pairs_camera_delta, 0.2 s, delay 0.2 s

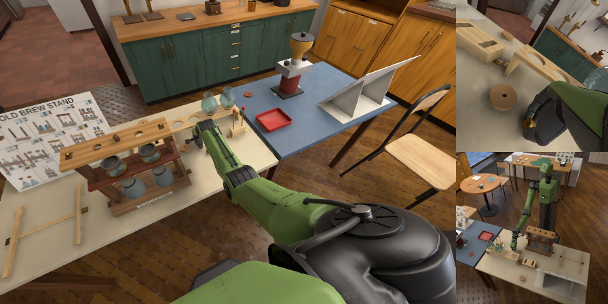R -141 -38 886, 0 62 79, -44 -71 55, 14, tips 15 31 124, 24 60 126, 6 60 125, -10 40 62. Base. Head -25 52. Camera 685, 0 -61 -79

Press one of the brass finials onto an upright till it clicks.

position x=+0 y=-3 z=-4 rotation rx=+0.1 ry=+0.2 rz=+0.0 grip=-14 thumb thumb_x=+1 thumb_y=+18 thumb_z=-6 index index_x=-2 index_y=-10 index_z=-3 middle middle_x=-1 middle_y=-10 middle_z=-4 ring ring_x=+0 ring_y=+1 ring_z=-4
